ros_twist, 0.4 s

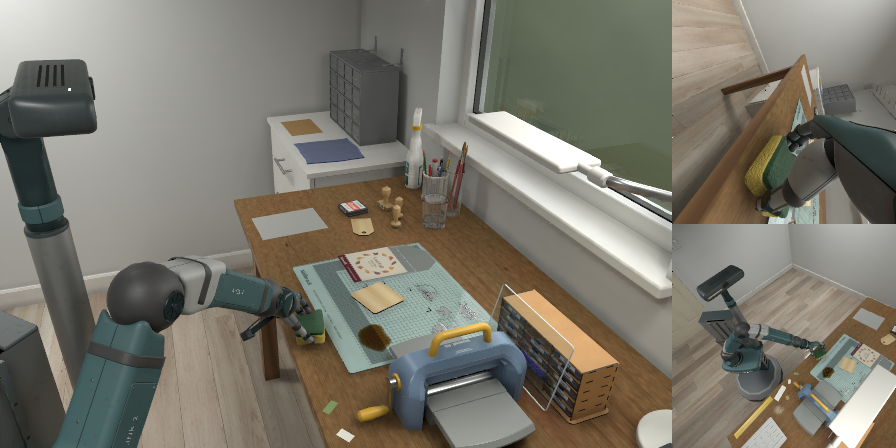R 23 667 26, 39 35 -85, -61 79 5, 77, tips 15 2 125, 20 94 125, 4 95 125. Camera 559 -225 851, -40 78 -47, 89 45 -1

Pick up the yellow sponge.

twist: {linear: {x: 0.000, y: 0.000, z: 0.000}, angular: {x: 0.00, y: 0.00, z: 0.00}}
gripper: {position: 0.034}
thumb: {thumb_x: 0.001, thumb_y: 0.016, thumb_z: -0.007}
index: {index_x: 0.001, index_y: -0.027, index_z: -0.007}
middle: {middle_x: 0.000, middle_y: -0.029, middle_z: -0.004}
